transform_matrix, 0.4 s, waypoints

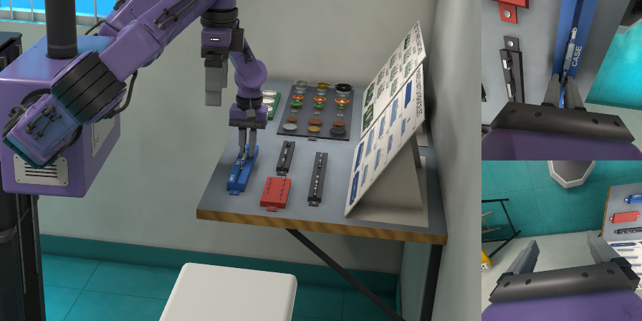R 387 -173 391, 0 0 -100, 0 100 0, 94. L 415 382 38, 0 0 -100, -100 8 0, 14. Base. Camera 530 -1562 868, -6 91 -40, 100 8 3
right matrix: -1.000 0.000 -0.001 0.387 0.000 1.000 0.001 -0.173 0.001 0.001 -1.000 0.391; gripper: 0.094
left matrix: -0.076 -0.997 -0.002 0.415 -0.997 0.076 0.003 0.382 -0.003 0.002 -1.000 0.038; gripper: 0.014
base: 0.000 0.000 0.000

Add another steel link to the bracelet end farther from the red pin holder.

right matrix: -1.000 0.001 0.000 0.387 0.001 1.000 0.001 -0.173 0.000 0.001 -1.000 0.391
left matrix: -0.076 -0.997 -0.001 0.429 -0.997 0.076 0.002 0.371 -0.002 0.001 -1.000 0.067
